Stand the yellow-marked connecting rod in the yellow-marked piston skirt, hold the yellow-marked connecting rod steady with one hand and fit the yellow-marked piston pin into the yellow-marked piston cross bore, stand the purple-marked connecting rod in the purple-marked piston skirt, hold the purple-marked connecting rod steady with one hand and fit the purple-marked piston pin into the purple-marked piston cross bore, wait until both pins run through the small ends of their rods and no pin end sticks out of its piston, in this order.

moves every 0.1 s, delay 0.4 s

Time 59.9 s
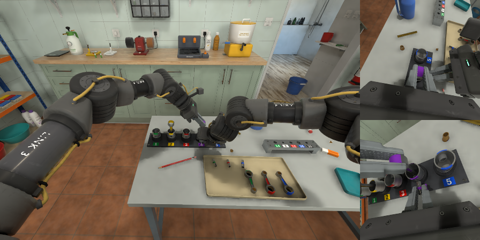C538 R525626373480582554597526496011e593547316 L527611385564577499499500400014e446545330

hold
R499500500
hold
hold
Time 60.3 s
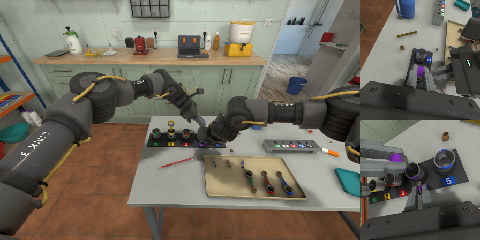C538 R525626373480582553597526496011e594547316 L527611385564577499499500400014e446545330

hold
hold
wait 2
R500500498499498501500
R500500497498497502500
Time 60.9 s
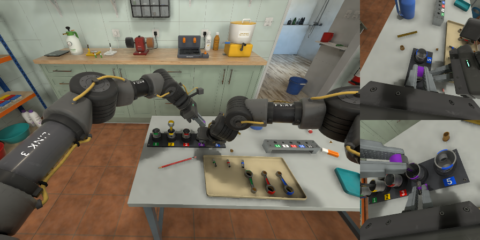C538 R525626373480582554597526496011e593547316 L527611385564577499499500400014e446545330

R500500496498496502500 L500499500500499500500
R500500496498496503500
R500500498499497502500 L499499500500499500500
R500500501
R499500503
R499500503
